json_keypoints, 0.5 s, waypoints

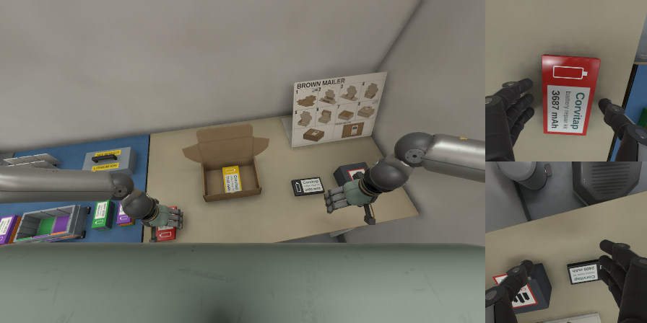R 333 -350 153, 0 1 -100, -1 100 1, 92, tips 0 -56 145, 23 54 147, 0 54 147, -23 54 147. L 297 300 26, 1 0 -100, -11 99 0, 91, tips 0 56 145, 23 -54 147, 0 -53 147, -23 -53 147. Base. Head 0 60. Camera 120 -1 814, 50 0 -87, 0 -100 0
{"right": {"points": [333.1, -350.6, 273.2, 333.1, -405.6, 152.8, 332.1, -293.7, 153.7], "thumb": [0.0, -55.7, 145.1], "index": [23.0, 53.9, 146.8], "middle": [0.0, 53.9, 146.9], "ring": [-23.0, 53.7, 146.9]}, "left": {"points": [296.4, 299.9, 146.4, 290.7, 354.8, 26.2, 303.5, 244.3, 26.5], "thumb": [0.0, 55.5, 145.1], "index": [23.0, -53.6, 146.7], "middle": [0.0, -53.4, 146.9], "ring": [-23.0, -53.5, 147.0]}, "base": [0.0, 0.0, 0.000], "head": [0.001, 1.046]}

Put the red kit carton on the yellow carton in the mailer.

{"right": {"points": [333.9, -350.9, 272.9, 333.9, -406.4, 152.4, 332.9, -293.3, 153.4], "thumb": [0.0, -56.1, 145.1], "index": [23.0, 54.3, 146.8], "middle": [0.0, 54.2, 146.9], "ring": [-23.0, 54.0, 146.9]}, "left": {"points": [295.8, 300.7, 139.9, 290.9, 348.7, 19.7, 302.1, 251.9, 20.1], "thumb": [0.0, 46.4, 145.1], "index": [23.0, -45.5, 146.7], "middle": [0.0, -45.4, 146.9], "ring": [-23.0, -46.4, 147.0]}, "base": [0.6, 0.1, 0.000]}
